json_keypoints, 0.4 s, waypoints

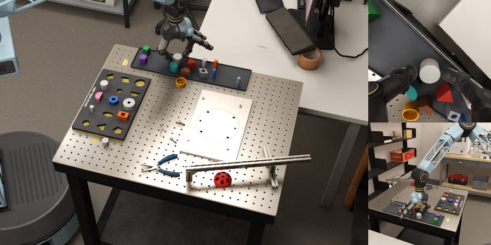R 746 -94 922, 3 0 -100, 99 12 3, 40, tips 0 -33 176, 30 125 157, 0 30 178, -30 125 157. Base. Camera 283 -1594 2383, 20 61 -76, 95 -30 1
{"arm": {"points": [742.4, -94.6, 1041.7, 716.7, -97.8, 920.8, 775.8, -90.8, 922.7], "thumb": [0.0, -32.5, 176.0], "index": [30.3, 124.9, 156.8], "middle": [0.0, 30.3, 178.1], "ring": [-30.3, 124.7, 156.8]}, "base": [0.0, 0.0, 0.000]}

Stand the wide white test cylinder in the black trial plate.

{"arm": {"points": [742.2, -94.7, 1039.4, 727.7, -96.7, 918.8, 764.8, -92.3, 920.1], "thumb": [0.0, -27.6, 176.0], "index": [30.3, 123.9, 157.3], "middle": [0.0, 24.2, 177.4], "ring": [-30.3, 123.7, 157.3]}}
